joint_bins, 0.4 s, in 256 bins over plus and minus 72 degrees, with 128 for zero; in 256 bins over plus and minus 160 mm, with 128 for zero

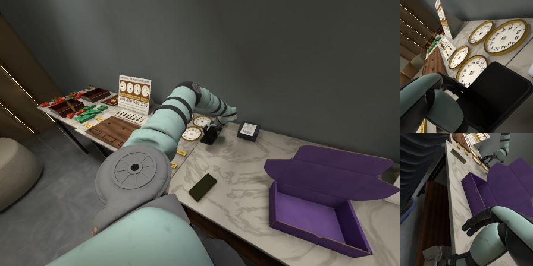R joints 5 60 5 108 126 -101 -27, 365 -356 142, 0 0 -100, 25 97 0, 44, tips 13 11 105, 18 68 105, 4 68 105. L joints 86 64 -125 65 -113 85 -69, 473 551 90, -1 2 -100, 43 -90 -2, 74, tips 13 4 105, 17 -82 105, 3 -83 105. Torso joints 295. Base. Head 55 38. Camera 82 70 633, 41 64 -65, 81 -58 -6

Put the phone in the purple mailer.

128 129 129 129 129 128 129 139 128 128 128 128 128 128 128 128 128 141 137 127 157 114 133 135 189 127 128 128 128 128 128 128 128 128 125 128 128 128 128 128
